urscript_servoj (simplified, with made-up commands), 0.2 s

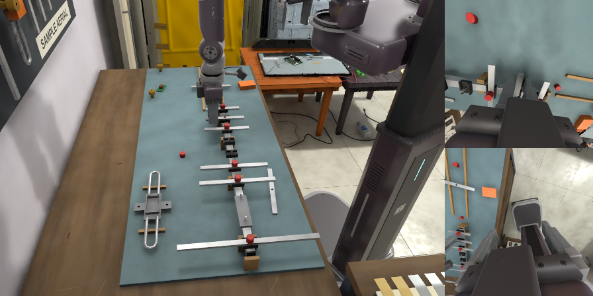R joints -42 31 13 107 0 30 42, 344 68 260, 0 0 -100, 0 -100 0, 94. L joints 56 48 35 97 -4 0 13, 234 447 69, -1 -1 -100, 91 -42 0, 23. Torso joints 832. Base. Camera -537 903 667, 66 -42 -63, -53 -85 2
right: servoj([-0.7323, 0.5419, 0.2238, 1.8588, 0.0005, 0.5179, 0.7318])
right: rq_move(0)
left: servoj([0.9761, 0.8403, 0.6175, 1.6963, -0.0642, -0.0046, 0.2202])
left: rq_move(193)
set_torso([0.832])
set_base([0.000, 0.000, 0.0000])

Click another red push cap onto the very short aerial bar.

right: servoj([-0.7316, 0.5498, 0.2072, 1.8700, 0.0009, 0.5152, 0.7308])
left: servoj([0.9720, 0.7874, 0.6679, 1.6763, -0.0386, 0.0216, 0.1946])
set_base([0.000, 0.000, -0.0003])
